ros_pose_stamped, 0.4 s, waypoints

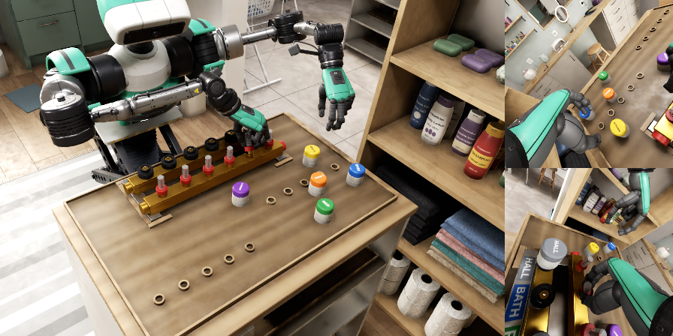R 478 121 958, 1 1 -100, 49 87 1, 12, tips 17 33 123, 23 57 123, 5 64 125, -10 43 56, -22 42 50. L 573 307 1024, 0 -1 -100, -94 33 0, 47, tips 15 -16 124, 24 -78 125, 6 -78 125, -10 -40 66, -21 -39 59. Base. Camera 1216 -487 1707, -57 49 -66, 60 80 6
right_pose: {position: {x: 0.4775, y: 0.1210, z: 0.9579}, orientation: {x: 0.252, y: 0.968, z: 0.004, w: 0.004}}
right_gripper: {position: 0.0120}
right_thumb: {thumb_x: 0.0166, thumb_y: 0.0332, thumb_z: 0.1235}
right_index: {index_x: 0.0227, index_y: 0.0566, index_z: 0.1233}
right_middle: {middle_x: 0.0055, middle_y: 0.0638, middle_z: 0.1252}
right_ring: {ring_x: -0.0101, ring_y: 0.0430, ring_z: 0.0559}
right_little: {little_x: -0.0222, little_y: 0.0422, little_z: 0.0504}
left_pose: {position: {x: 0.5733, y: 0.3068, z: 1.0238}, orientation: {x: 0.578, y: -0.816, z: 0.004, w: 0.002}}
left_gripper: {position: 0.0474}
left_thumb: {thumb_x: 0.0154, thumb_y: -0.0156, thumb_z: 0.1242}
left_index: {index_x: 0.0239, index_y: -0.0782, index_z: 0.1254}
left_middle: {middle_x: 0.0063, middle_y: -0.0777, middle_z: 0.1253}
left_ring: {ring_x: -0.0096, ring_y: -0.0403, ring_z: 0.0659}
left_little: {little_x: -0.0210, little_y: -0.0392, little_z: 0.0595}
base: {forward: 0.0000, left: 0.0000, turn_left: 0.000}

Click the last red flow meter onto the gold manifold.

right_pose: {position: {x: 0.4795, y: 0.1191, z: 0.9594}, orientation: {x: 0.253, y: 0.968, z: 0.000, w: 0.002}}
right_gripper: {position: 0.0000}
right_thumb: {thumb_x: 0.0125, thumb_y: 0.0495, thumb_z: 0.1180}
right_index: {index_x: 0.0219, index_y: 0.0533, index_z: 0.1225}
right_middle: {middle_x: 0.0057, middle_y: 0.0479, middle_z: 0.1183}
right_ring: {ring_x: -0.0102, ring_y: 0.0430, ring_z: 0.0563}
right_little: {little_x: -0.0218, little_y: 0.0423, little_z: 0.0503}
left_pose: {position: {x: 0.5748, y: 0.3066, z: 1.0229}, orientation: {x: 0.578, y: -0.816, z: 0.003, w: 0.003}}
left_gripper: {position: 0.0475}
left_thumb: {thumb_x: 0.0157, thumb_y: -0.0155, thumb_z: 0.1241}
left_index: {index_x: 0.0239, index_y: -0.0786, index_z: 0.1250}
left_middle: {middle_x: 0.0062, middle_y: -0.0784, middle_z: 0.1255}
left_ring: {ring_x: -0.0096, ring_y: -0.0403, ring_z: 0.0657}
left_little: {little_x: -0.0208, little_y: -0.0393, little_z: 0.0595}
base: {forward: 0.0000, left: -0.0001, turn_left: 0.000}
